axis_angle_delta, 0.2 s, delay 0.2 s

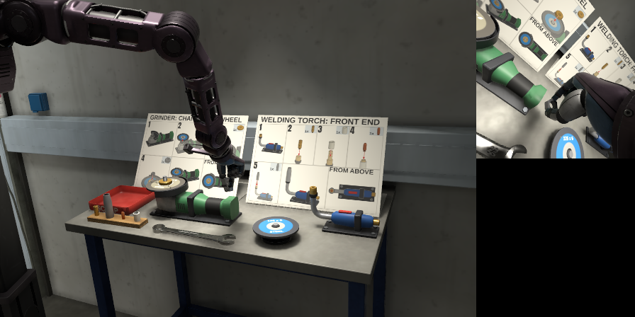R 282 -532 128, 0 0 -100, 94 -35 0, 9, tips 13 25 104, 13 55 105, 6 38 52, -9 35 47, -18 35 43. Base. Camera -853 -672 550, 95 9 -29, 7 -99 -7

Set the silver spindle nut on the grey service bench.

position: -0.6 -1.0 -0.8; rotation: 0.07 0.04 1.00 0.5; gripper: 0.0; thumb: 0.0 1.1 -0.3; index: 0.1 -1.1 -0.4; middle: 0.0 0.0 0.0; ring: 0.0 0.0 0.0; little: 0.0 0.0 0.0
base: 0.0 0.0 0.0
